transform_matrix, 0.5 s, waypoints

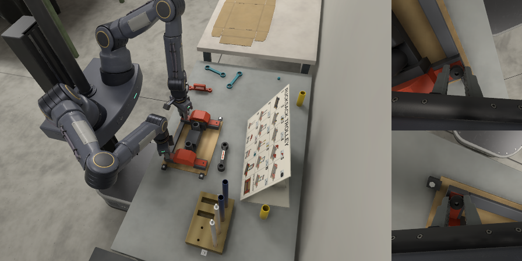R 372 -113 51, 0 0 -100, -43 90 0, 23. L 373 118 51, -1 0 -100, -88 48 1, 24. Base. Camera 787 -667 1095, -25 54 -80, 95 30 -10
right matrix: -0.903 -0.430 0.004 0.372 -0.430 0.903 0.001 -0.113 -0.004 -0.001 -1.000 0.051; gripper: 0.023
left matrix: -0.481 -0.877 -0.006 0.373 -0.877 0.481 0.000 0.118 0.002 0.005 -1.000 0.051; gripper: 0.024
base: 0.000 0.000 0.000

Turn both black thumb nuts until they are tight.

right matrix: -0.821 0.570 0.002 0.372 0.570 0.821 -0.003 -0.113 -0.003 -0.001 -1.000 0.051; gripper: 0.000
left matrix: -0.999 0.051 -0.004 0.375 0.051 0.999 0.000 0.118 0.004 0.000 -1.000 0.050; gripper: 0.000
